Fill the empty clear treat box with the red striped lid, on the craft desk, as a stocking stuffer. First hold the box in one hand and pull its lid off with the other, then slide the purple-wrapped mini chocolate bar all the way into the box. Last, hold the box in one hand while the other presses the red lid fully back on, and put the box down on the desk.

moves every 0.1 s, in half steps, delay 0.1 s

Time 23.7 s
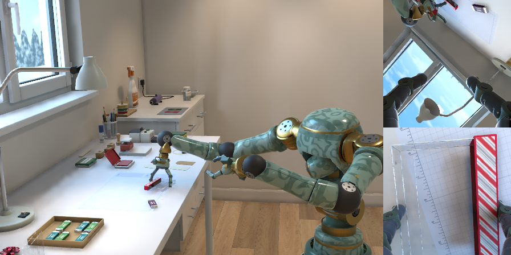C513 R464656688486594470410500543073t500458597i500542597e532632704 L511614600435520573452563439033t500522596i500478597e597624552

R514428443489466525500 L481506525500496500500
R516446428487456534500 L476508530500494502500
R519460422486452536500 L472510531500494502500
R518466420484452537500 L473510533500496500500
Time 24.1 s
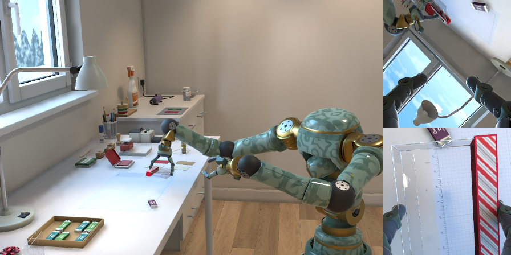C513 R467640675477587457403482517073t500458597i500542597e532634703 L506616605432520571454563438033t500522596i500478597e592624556

R518468420484452537500 L473510533500494500500
R518468420484452537500 L472510531
R517468422484452537500 L474508531502494501500
R517468422484454537500 L475510533502494501500
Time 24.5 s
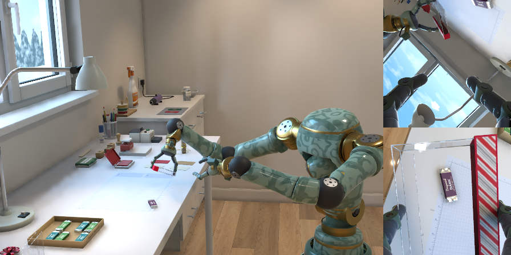C513 R470634659474576440409460490073t500458597i500542597e532637700 L500619611430520569455563436033t500522596i500478597e588623560

R516468420484454539500 L473508533500494500500
R517468422486454536500 L473508533500494500500
R514470429487456534500 L476508530
R513474440488462529500 L481508525500496500500
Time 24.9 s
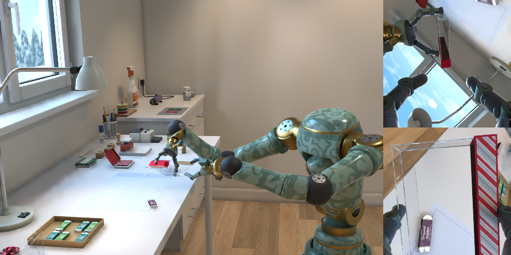C513 R473628642479561424431436468073t500458597i500542597e530639692 L493621618427519566458563435033t500522596i500478597e582622566

R510484463491478516500 L491504514
hold
hold
hold
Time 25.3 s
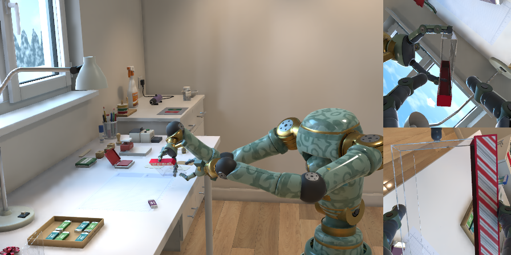C513 R475624634485553417446425461073t500458597i500542597e529639688 L490622621426519565459564434033t500522596i500478597e580622569

hold
hold
R500498500
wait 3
L485500516500500502500
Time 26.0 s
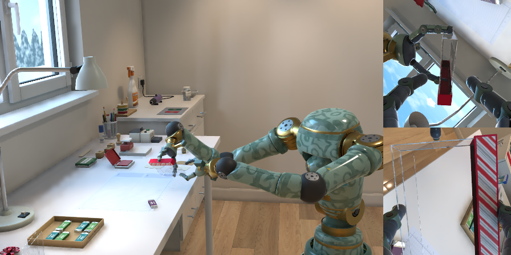C513 R475624634485554417446425461073t500458597i500542597e529638687 L490622621426519565459564434033t500522596i500478597e580622569

L466504530501500504500
L463506535
L470506530
L478504521
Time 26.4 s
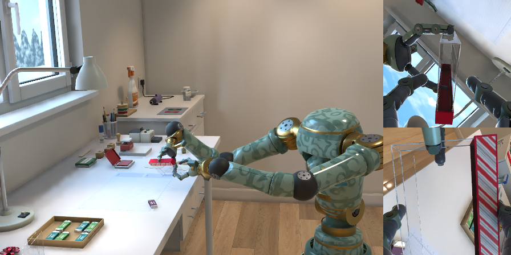C513 R474624634485554417446425461073t500458597i500542597e529638687 L482624627426518565458563435033t500522596i500478597e574623581

L484502518
L487502515
L493500512
L496500509
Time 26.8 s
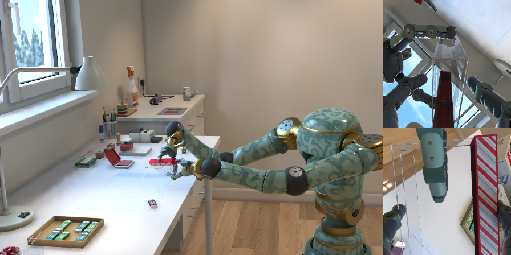C513 R475624634485554417446425461073t500458597i500542597e529638687 L478625630426518565458563435033t500522596i500478597e572623587

L498500509t500494500i500506500
Lt500488500i500512500
Li500512500
Lt500497499i500506498
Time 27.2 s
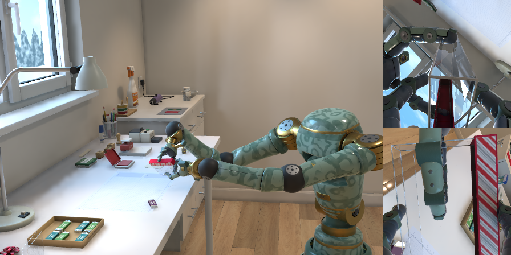C513 R475624634485554417446425461073t500458597i500542597e529638687 L477625632426518565458563435024t500517596i500482597e571622591

Lt500489496i500517493
Lt500496499i500506498
Lt500488495i500518492
Lt500481489i500528482
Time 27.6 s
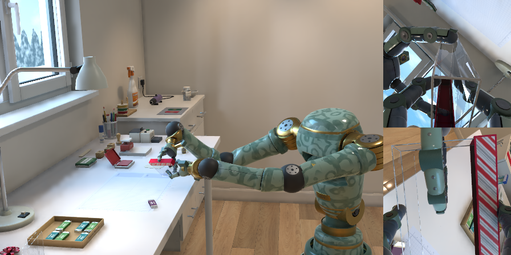C513 R475624634485554417446425461073t500458597i500542597e529638687 L477625632426518565458563435010t500511596i500489596e571622590

Rt500521501i500466498 Lt500478486i500531477
Rt500507501i500488502 Lt500479487
Rt500499500i500501500
R502498501t500497500i500503500
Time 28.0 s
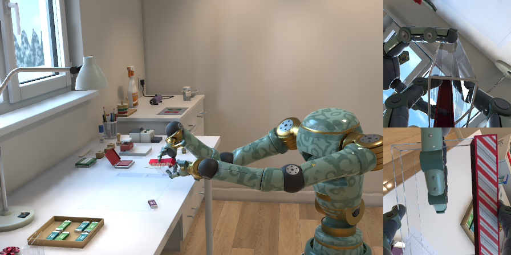C513 R475624634485554417446425461074t500458597i500543597e529638687 L477625632426518565458563435008t500509595i500491596e571622591

Rt500495500i500504500
Rt500494500i500504500
hold
Rt500498500
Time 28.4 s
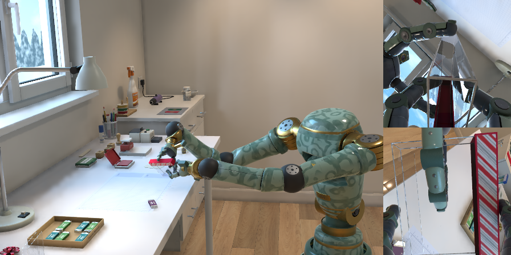C513 R474624634485554417446425461083t500451597i500548597e529638688 L477625632426518565458563435008t500509595i500491596e571622590

R504496499
R507492504500500502500t500501500
R513486511
R518480516502500501500 L504498499495502503500
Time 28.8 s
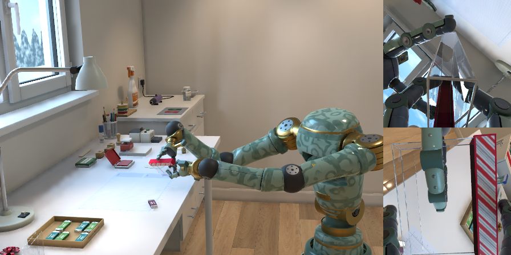C513 R475624634485554417446425461083t500450597i500549597e529638688 L477625632426518565458563435008t500509595i500491596e571622590

R519476520502502501500t500504500i500494500 L504498499490502509500
R517478521504502501500t500512500i500488500 L506500501479504517500
R514484517508504500500 L506504501469504526500
R509486514512504499500t500509499i500490499 L506504499459506534500
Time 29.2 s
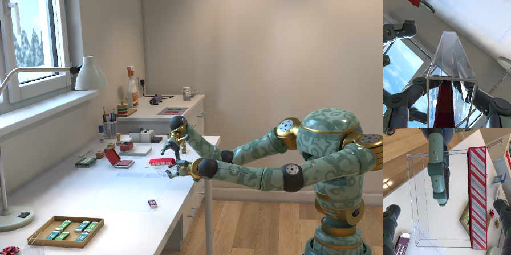C513 R478619639484556419446426460071t500458597i500541598e529637692 L476626632426519564452551429008t500509595i500491596e571622591

R507488513514504499500t500507499i500490499 L506506499451508538500
R507490513515504501500t500506500i500489500 L504508499448508541500
R507492511515504503500t500506500i500488500 L504506499448508543500
R504494507515504503500t500506500i500495500 L504506501448508543500
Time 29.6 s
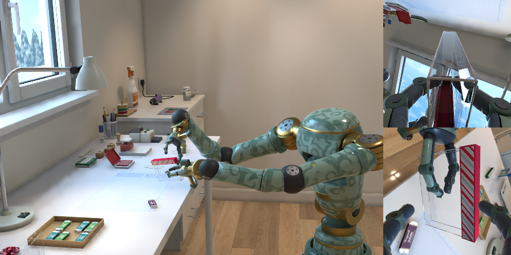C513 R479618642481564425445430454051t500467597i500529597e528634693 L476628632424521561439508421008t500509595i500491596e571623590

R501494504517504502500t500506500i500495500 L504506499448508543500
R500498502517504502500t500507500i500497500 L504504499448508543500
R500500500515504505500t500498500i500496500 L504504499450508540500
R502500500515504505500t500508498i500482495 L504504499457506535500
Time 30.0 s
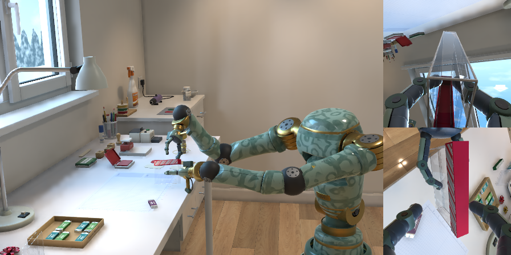C513 R478617643478571433445434449039t500474597i500523597e527631693 L476629632421520558439465429008t500509595i500491596e571625590

R502500500511502504500t500505499i500494499 L504502501468506528500
R502498500507500503500t500516496i500483494 L506500501481504517500
Rt500500501i500508502
R504498499i500509502
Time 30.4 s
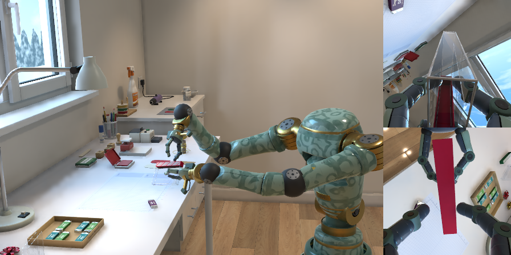C513 R478618643475576440446437444020t500481595i500512595e527630693 L475630632420519557446437444008t500509595i500491596e571626591

hold
hold
hold
L506496499
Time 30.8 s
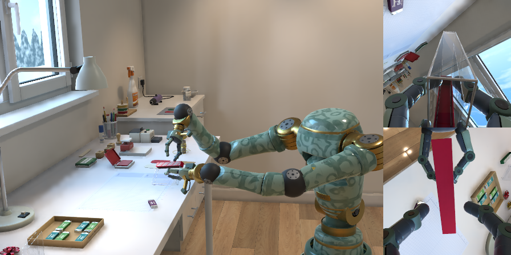C513 R478618643475576440446437444031t500479597i500521597e527630693 L475630632420519557446437444008t500509595i500491596e571626590

hold
hold
L508496500
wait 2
R502506491
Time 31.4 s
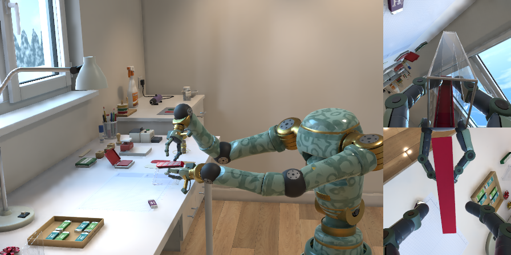C513 R478618643475576440446437444031t500479597i500521597e527630693 L476630632420519557446437444008t500509595i500491596e572626590

R501514485
R500516484499500502500
R499512488
R500510490500500500500
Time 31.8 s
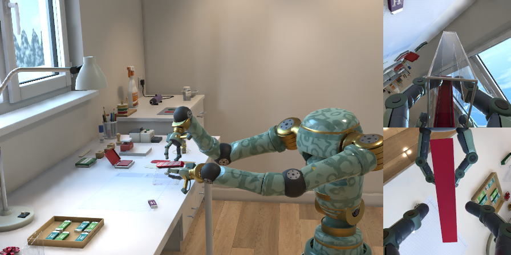C513 R478620641475575439446437444031t500479597i500521597e527631692 L476630632420519557446437444008t500509595i500491596e572626590

R500506492t500506500i500494500
R501502496i500495500
Rt500511497i500485496
Rt500506500i500495500
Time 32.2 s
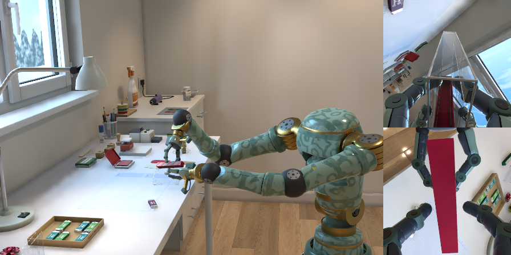C513 R477622639475575439446437444024t500483597i500517597e527632692 L476630632420519557446437444008t500509595i500491596e572626590

Rt500504500i500496500
Rt500504499i500495499
Rt500513494i500481491
Rt500520488i500471481
Rt500521487i500470479
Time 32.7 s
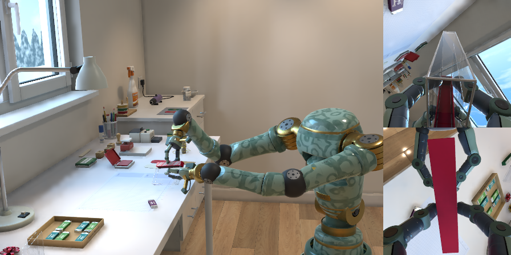C513 R477622639475575439446437444011t500489596i500511596e527632692 L476630632420519557446437444008t500509595i500491596e572626590

R505492505t500522487i500470479
R509484512
R510478516
R508476517
R500474529502500500500e496472517
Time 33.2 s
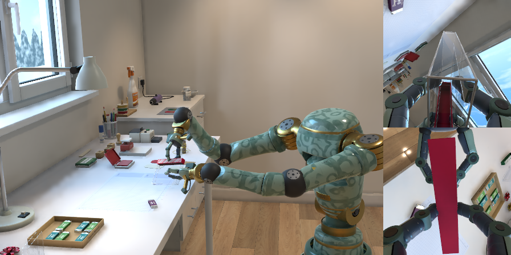C513 R478619642475575439446437444011t500489595i500511595e527630693 L476630632420519557446437444008t500509595i500491596e572626590

R488474544507502496500e495460524
R456488559515504492500
R429512568522508487500 L507496496503498497500
R432542571533510482500 L514498491509496494500
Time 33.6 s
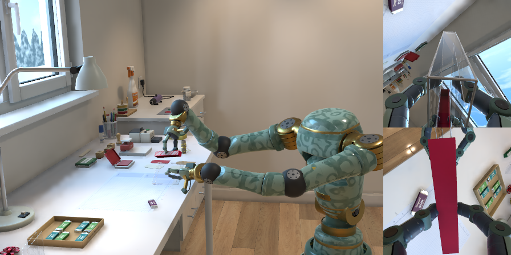C513 R473616650476579444444442441011t500489595i500511595e526624696 L476630632420519557446437444008t500509595i500491596e572626590

R453566571540512478500 L522498487514496491500
R476584565544514477500 L528498481521494485500
R494596561546514475500 L530498479525494482500
R502600555546514475500 L532498478525494484500
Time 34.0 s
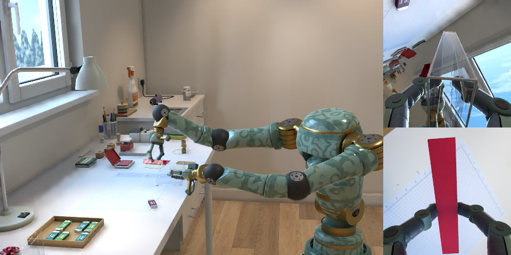C513 R462629665486594469432468434011t500489595i500511595e523617692 L479630629419519556444448436008t500509595i500491596e574626584

R507598548540512478500 L530498481523494484500
R507582531527508485500 L522498487516496488500
R506562515513504493500 L513498495507498494500
R505532505506502499500
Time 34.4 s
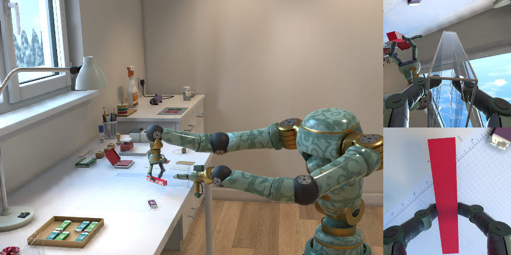C513 R462650676499600498423498436011t500489595i500511595e523620690 L484631625419519556442465427008t500509595i500491596e577627576

R504508501
R504498499
hold
R506498499
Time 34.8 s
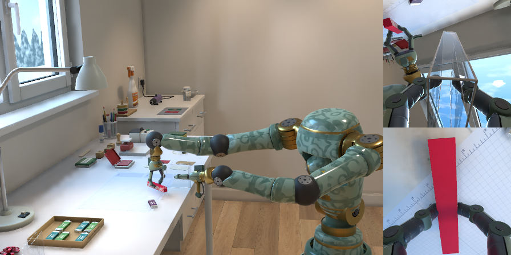C513 R462655677500600500423500436011t500489595i500511595e523621689 L484631625419519556442466427008t500509595i500491596e577627576

R506506499
R504514501
R504516499499500502500
R504514499
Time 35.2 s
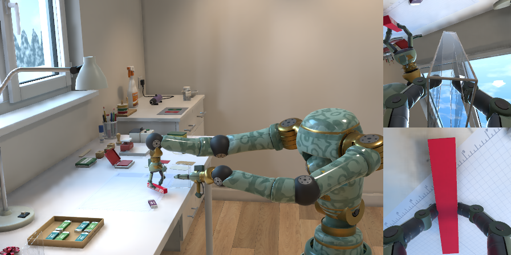C513 R462656677500600500423500436011t500489595i500511595e524622689 L484631625419519556442466427008t500509595i500491596e577627576

R504512501
R504508499t500516492i500475486
Rt500506498i500491497
Rt500499500i500501500
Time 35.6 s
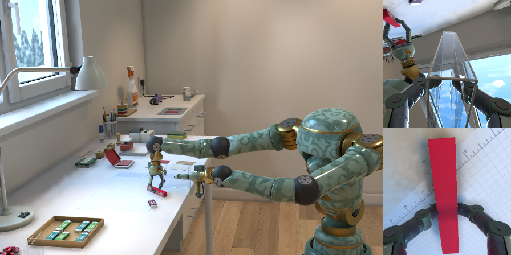C513 R461659677499600500423499436011t500489595i500511596e524624689 L484631625419519556442466427008t500509595i500491596e577627576

R506498501t500497500i500503500
Rt500496500i500504500
hold
Rt500497500i500503500
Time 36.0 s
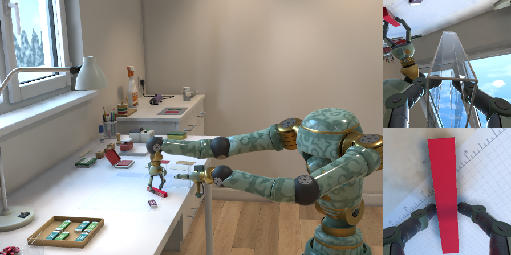C513 R462660677499600500423499436019t500485596i500515596e524624690 L484631625419519556442466427008t500509595i500491596e577627576

Rt500497500i500503500
hold
Rt500498501i500502501
Rt500494501i500506501
R506490499
R506480499i500505500
R504470499
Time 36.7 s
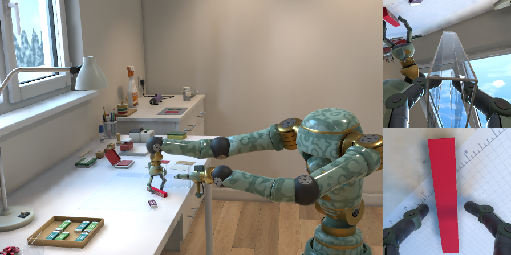C513 R462659677499600500423499436034t500477597i500522597e524623690 L484631625419519556442466427008t500509595i500491596e577627576

R504464499
R506458488500504502500 L508496498504498499500
R504454472501510504500 L511498495507498496500
R503462442501520504500 L520498489512496491500
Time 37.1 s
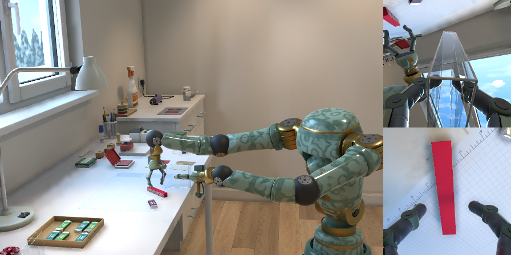C513 R462651675498600500422499438036t500476597i500524597e523620688 L484630624419518555442467425008t500509595i500491596e578627575

R502476413501530506500 L525498486518494488500
R502490395500538508500 L528498481523494484500
R501500391500540508500 L530500481525494482500
R501504399500536508500 L529498483521494485500
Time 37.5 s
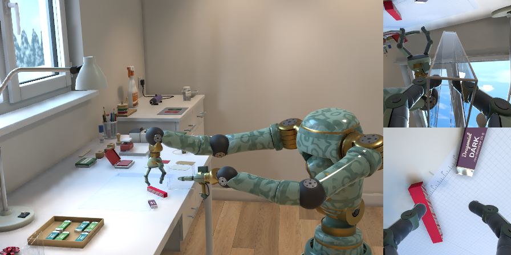C513 R461647656494600501410495458036t500476597i500524597e522619676 L489631621418518555442484420008t500509595i500491596e582629570

R503502415500530508500 L525498484518494488500
R505500452499518504500 L517498492510496491500
R505500485
L504498501502500500500
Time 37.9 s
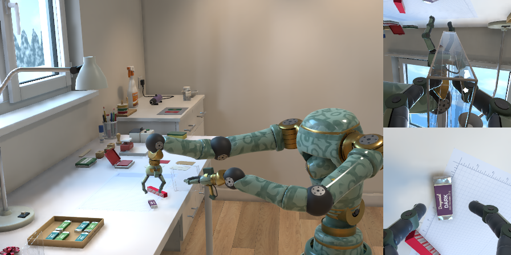C513 R461648642490600503404491474036t500476597i500524597e522618667 L492631618418519554445497417008t500509595i500491596e584631568

hold
hold
R506496501
hold
L505498503
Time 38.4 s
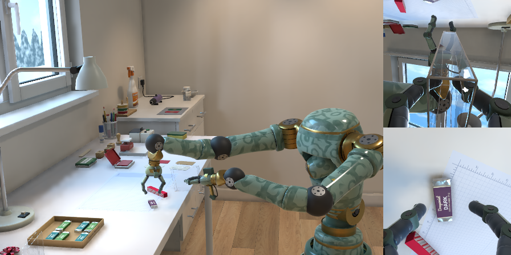C513 R461648642490600502404491474036t500476597i500524597e522617667 L492631618418519554445498417008t500509595i500491596e584632568

hold
hold
L504498501
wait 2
R506520501501500498500
R509540502
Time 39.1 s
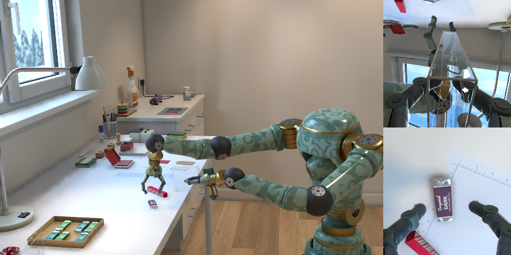C513 R461648642491600502404491474036t500476597i500524597e522618666 L492631618418519554445498417008t500509595i500491596e584632568

R509544502501500498500
R507534503
R506526501
R506518501
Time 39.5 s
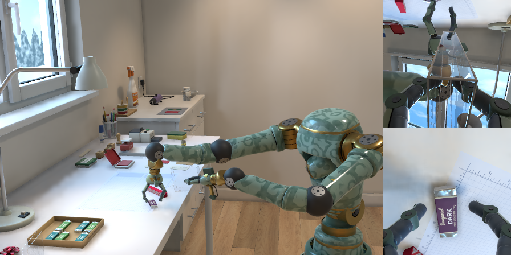C513 R461657642492600503404494474036t500476597i500524597e523622666 L492631618418519554445498417008t500509595i500491596e584632568

R506514501
R504510501t500506500i500494500
R506506501t500506499
R506500501t500511497i500484496
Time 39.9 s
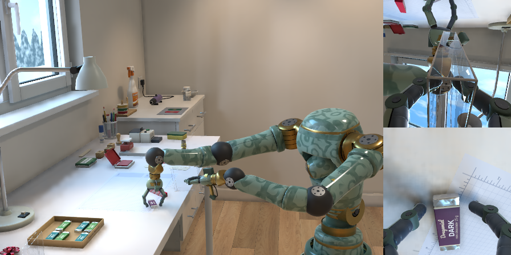C513 R461661642492600503404494474035t500477597i500523597e523622666 L492631618418519554445498417008t500509595i500491596e584632568

Rt500520492i500472487
Rt500524488i500467480
Ri500471483
R506492501t500523488i500471482
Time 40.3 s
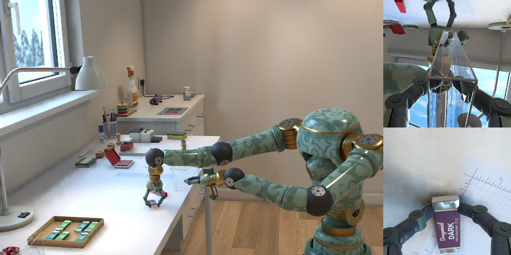C513 R461661642492600503404494474018t500485595i500513595e523623666 L492631618418519554445498417008t500509595i500491596e584632568

R506470501
R506444501498502499500
R502414501485510499500 L504498501
R498394500471518500500
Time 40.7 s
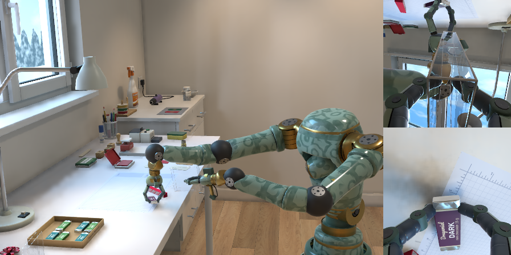C513 R461653642493600502403494476017t500486595i500514595e522618667 L492631618418519554445498417008t500509595i500491596e584632568

R492396502457526500500
R490408500449534500500 Lt500480488i500530476
R490418500445536501500
R490422500445536501500
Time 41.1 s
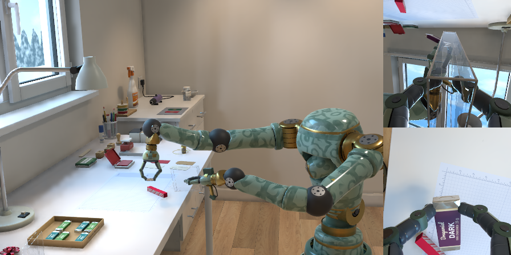C513 R458632642491595471400490500017t500486595i500514595e521609671 L492631618418519554445498417008t500510595i500491596e584632568

R490424500444536499500
R491424498442536499500e500500529
R495426495443536501500 L499498504
R500430492445536501500 L492500510
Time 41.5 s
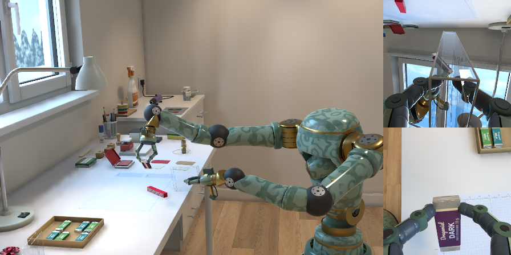C513 R455618641481579442403496526017t500486595i500514595e521609675 L492631618418519554445498417008t500510595i500491596e584632568

R514442482449534500500 L476504520
R530458477454530498500 L460508530
R539478474465522500500 L451510538
R543492474478514501500 L453508536
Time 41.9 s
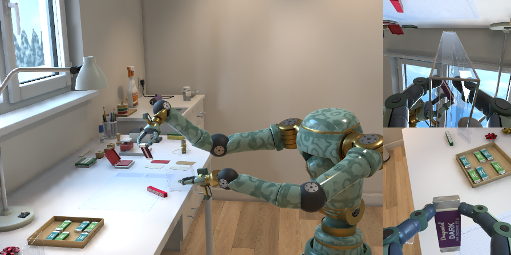C513 R457605638465553423413511548017t500486595i500514595e522620679 L486632622418519554445498417008t500510595i500491596e579630574

R540500476485508499500 L462506529
R530504481489506498500 L472504523
R521510485492504500500 L485502516
R514514491496502501500 L496502507
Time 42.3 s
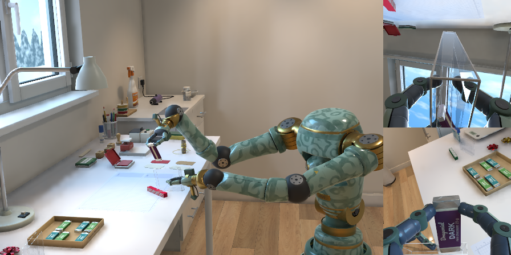C513 R464605633459543420417519553017t500486595i500514595e525631680 L476635628418519554444498417008t500510595i500491595e573629588

R509514494 L502500501
R507512496
L506496501
hold
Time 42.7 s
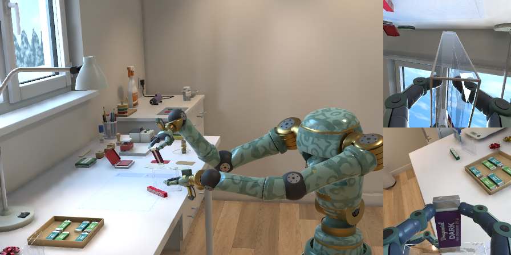C513 R466608632458542419418519553017t500486595i500514595e526635680 L475635629418519554445498417008t500510595i500491595e572628591

hold
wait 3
L506494499
hold
hold
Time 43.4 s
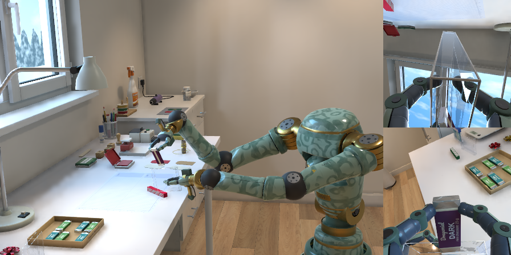C513 R466608632458542419417519553017t500486595i500514595e526635680 L475635629418519554445498417008t500510595i500491595e572628591

hold
R501498498506506501500
R499498496510510500500
R501502496506508501500
R503506497502504500500
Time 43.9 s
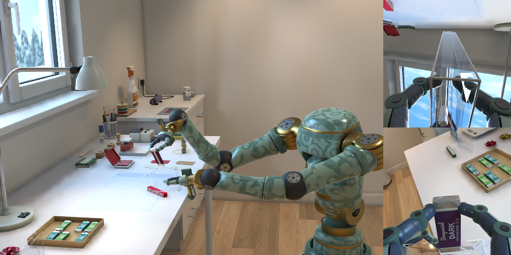C513 R465608631454545423420517558017t500486595i500514595e526635680 L475635629418519554445498417008t500510595i500491595e572628591

R503508497
R503506497
R504506499495500503500
R506504501490502509500
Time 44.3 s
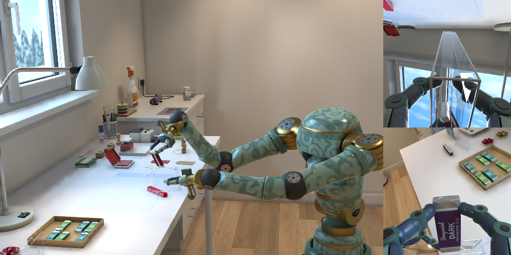C513 R465610631454546424421517558017t500486595i500514595e527635680 L475635629418519554445498417008t500510595i500491595e572628591

R510504506482504512500
R513504511477506516500
R513506513475506518500
R513506511479506515500
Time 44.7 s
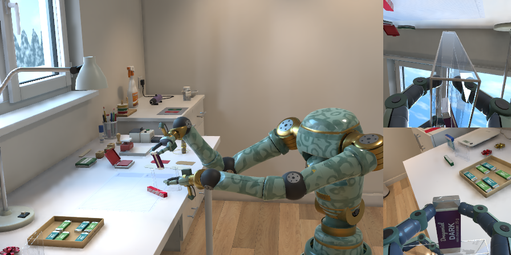C513 R466611632448532421421518558017t500486595i500514595e530643681 L475635629418519554445498417008t500510595i500491595e572628591

R510502506486504509500
R506500501
hold
hold
